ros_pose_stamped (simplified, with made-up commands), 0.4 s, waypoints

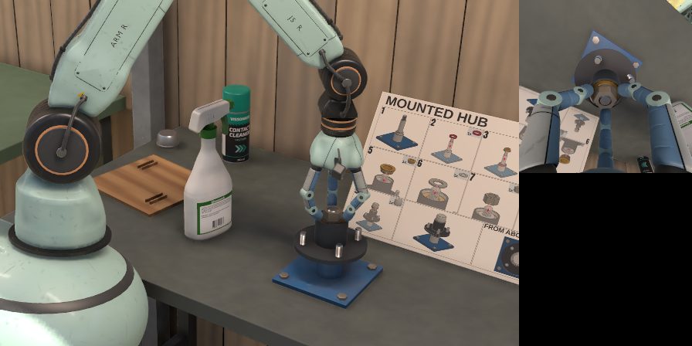R 293 -325 142, 0 0 -100, 0 100 0, 42, tips 0 -29 146, 25 14 147, -25 14 146. Base. Camera -923 -937 856, 76 48 -43, 54 -84 2
pose: {position: {x: 0.2931, y: -0.3253, z: 0.1418}, orientation: {x: 0.000, y: -1.000, z: 0.000, w: 0.002}}
gripper: {position: 0.0418}
thumb: {thumb_x: 0.0000, thumb_y: -0.0290, thumb_z: 0.1463}
index: {index_x: 0.0254, index_y: 0.0142, index_z: 0.1468}
middle: {middle_x: -0.0247, middle_y: 0.0144, middle_z: 0.1463}
base: {forward: 0.0000, left: 0.0000, turn_left: 0.000}

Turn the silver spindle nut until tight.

pose: {position: {x: 0.2928, y: -0.3254, z: 0.1419}, orientation: {x: -0.012, y: -1.000, z: 0.000, w: 0.002}}
gripper: {position: 0.0120}
thumb: {thumb_x: 0.0000, thumb_y: -0.0169, thumb_z: 0.1463}
index: {index_x: 0.0144, index_y: 0.0082, index_z: 0.1468}
middle: {middle_x: -0.0147, middle_y: 0.0084, middle_z: 0.1463}
